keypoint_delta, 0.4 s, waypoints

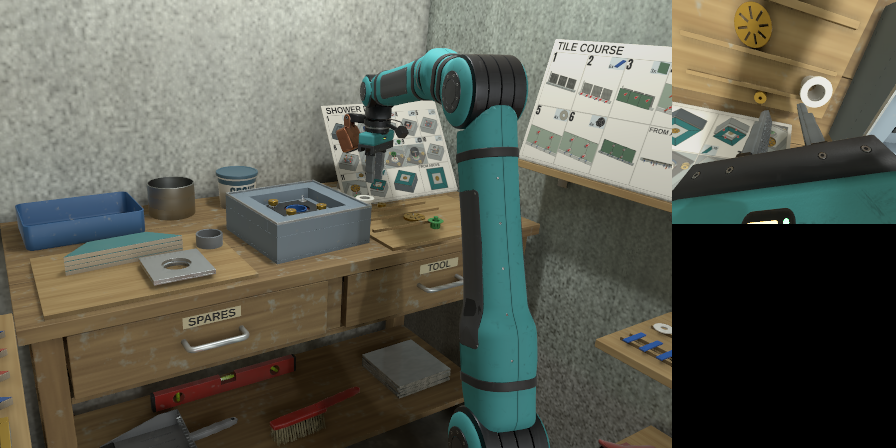R 117 407 1525, 0 100 0, -54 0 -84, 37. Camera 517, 1 34 94, 100 -3 0

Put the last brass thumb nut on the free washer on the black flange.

R528548538472500510529500492
